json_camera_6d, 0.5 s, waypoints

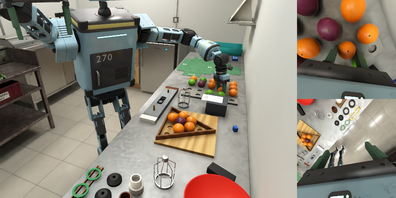R -273 -177 523, 5 91 41, -83 26 -49, 110. L 486 -57 1310, 15 90 41, 28 36 -89, 50. Base. Camera 608, 0 -88 -47
{"right": {"position": [-0.273, -0.177, 0.523], "rotation": [0.555, 0.313, -0.771, -0.830, 0.264, -0.491], "gripper": 0.110}, "left": {"position": [0.486, -0.057, 1.310], "rotation": [0.948, -0.247, 0.200, 0.282, 0.362, -0.889], "gripper": 0.050}, "base": [0.000, 0.000, 0.000]}

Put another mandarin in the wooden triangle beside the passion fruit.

{"right": {"position": [-0.274, -0.178, 0.523], "rotation": [0.555, 0.312, -0.771, -0.830, 0.264, -0.491], "gripper": 0.110}, "left": {"position": [0.467, -0.112, 1.257], "rotation": [0.952, -0.238, 0.194, 0.274, 0.370, -0.888], "gripper": 0.043}, "base": [0.000, 0.000, 0.000]}
